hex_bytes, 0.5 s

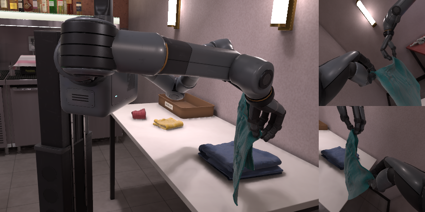R 277 254 740, -6 97 26, 85 -9 51, 0, tips 16 43 122, 24 57 125, 6 57 124, -13 51 121. L 300 175 924, 21 88 -42, -40 47 79, 0, tips 17 -43 121, 24 -57 124, 6 -55 123, -13 -53 121. Base. Camera 1367, 1 25 97, 100 -4 0

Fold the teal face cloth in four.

7BD8126D863B659A6DFFF8008008008008008008008008008008008007137F08527EE6C95A1FFF800800800800800800800800800800800800800800800
